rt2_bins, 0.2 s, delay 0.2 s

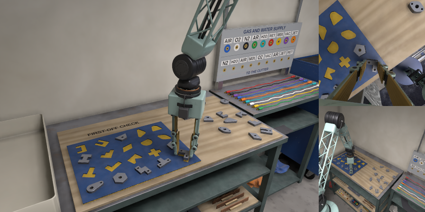R 247 -623 915, 0 0 -100, -67 75 0, 45. Base. Camera 714 -21 1485, -45 -77 -45, -86 51 0

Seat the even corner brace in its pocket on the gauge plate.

0 128 128 125 128 128 128 204 128 128 128
